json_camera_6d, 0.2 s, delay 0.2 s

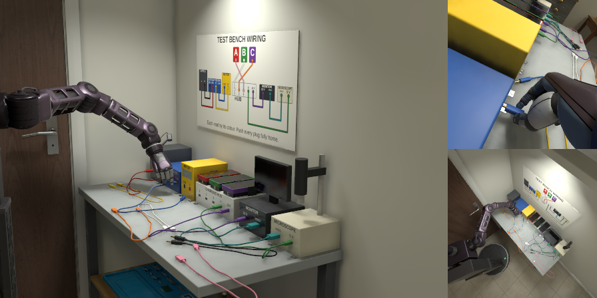R -198 121 1895, 20 89 42, 43 30 -85, 2, tips 9 29 104, 13 50 106, 6 38 53, -9 36 47, -18 35 43. Base. Camera 523, 0 -98 -19
{"arm": {"position": [-0.198, 0.121, 1.895], "rotation": [0.882, -0.345, 0.320, 0.428, 0.305, -0.851], "gripper": 0.002, "thumb": [0.009, 0.029, 0.104], "index": [0.013, 0.050, 0.106], "middle": [0.006, 0.038, 0.053], "ring": [-0.009, 0.036, 0.047], "little": [-0.018, 0.035, 0.043]}, "base": [0.000, 0.000, 0.000]}

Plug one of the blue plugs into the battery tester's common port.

{"arm": {"position": [-0.197, 0.121, 1.895], "rotation": [0.882, -0.346, 0.321, 0.429, 0.304, -0.851], "gripper": 0.010, "thumb": [0.012, 0.023, 0.104], "index": [0.013, 0.055, 0.106], "middle": [0.006, 0.037, 0.058], "ring": [-0.009, 0.035, 0.052], "little": [-0.018, 0.033, 0.047]}, "base": [0.000, 0.000, 0.000]}
